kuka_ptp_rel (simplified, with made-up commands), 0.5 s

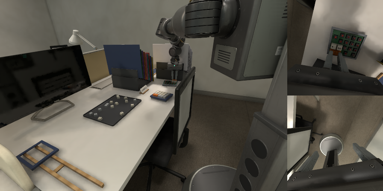R joints 124 25 -103 141 -67 21 -153, 351 -163 1034, 0 0 -100, 0 -100 0, 110. L joints 87 9 -115 53 -67 13 116, 641 181 796, 0 0 -100, 37 93 0, 16. Torso joints 709. Camera -436 486 1184, 90 -4 -43, -7 -100 -6

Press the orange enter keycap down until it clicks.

R: PTP_REL {A1 -0.09, A2 -0.03, A3 -0.08, A4 -0.24, A5 -0.06, A6 0.01, A7 -0.24}
L: PTP_REL {A1 -1.33, A2 -0.75, A3 -0.51, A4 -2.03, A5 0.89, A6 0.12, A7 -0.85}
L: GRIP(7.8)
